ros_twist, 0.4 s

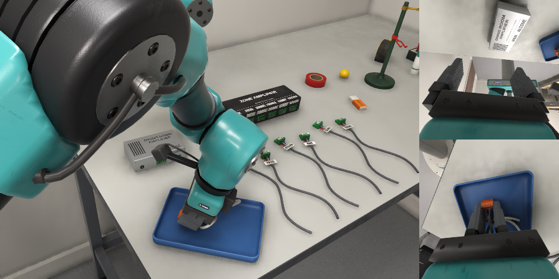R 630 -114 29, -20 29 -94, 83 55 -1, 19. L 729 124 164, -33 11 -94, -31 -95 0, 94. Camera 293 -460 574, 58 54 -61, 71 -71 5

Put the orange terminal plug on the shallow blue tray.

right_twist: {linear: {x: 0.000, y: 0.000, z: 0.000}, angular: {x: 0.00, y: 0.00, z: 0.00}}
right_gripper: {position: 0.031}
left_twist: {linear: {x: -0.001, y: 0.000, z: 0.000}, angular: {x: 0.00, y: 0.00, z: 0.00}}
left_gripper: {position: 0.094}
